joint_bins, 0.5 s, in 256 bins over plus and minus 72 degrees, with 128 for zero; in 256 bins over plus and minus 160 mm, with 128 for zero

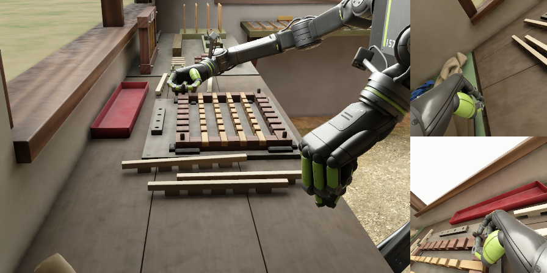R joints 15 67 -25 70 153 -44 -18, 515 -418 36, 24 90 -36, 97 -26 0, 0, tips 18 34 106, 19 55 107, 6 44 68, -10 42 60, -22 40 55. L joints 98 84 -102 121 64 -58 45, 443 356 85, -1 -1 -100, -100 -1 1, 0, tips 14 -38 123, 19 -49 125, 6 -44 68, -10 -41 60, -21 -40 55. Torso joints 372. Base. Camera 706 836 378, -19 -91 -36, -98 20 -1

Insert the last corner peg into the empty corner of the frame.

128 128 128 127 128 128 128 0 128 130 128 128 127 128 128 128 127 128 128 127 128 128 127 128 128 128 128 128 128 128 0 128 128 128 128 128 128 128 128 128 128 128 128 128 128 128 128 128 128 128
